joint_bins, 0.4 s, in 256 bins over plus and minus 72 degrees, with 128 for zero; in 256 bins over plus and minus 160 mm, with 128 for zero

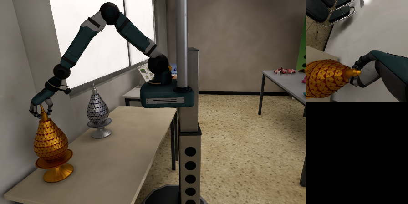R joints -21 35 104 -1 -30, 630 217 355, 23 -23 -94, 71 70 0, 26, tips 15 26 124, 24 66 126, 7 67 126. Torso joints 783. Base. Camera -9 1052 677, 10 -94 -31, -99 -8 -6

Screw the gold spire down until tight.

128 128 129 126 127 22 130 149 119 126 116 124 127 116 124 128 128 128 128
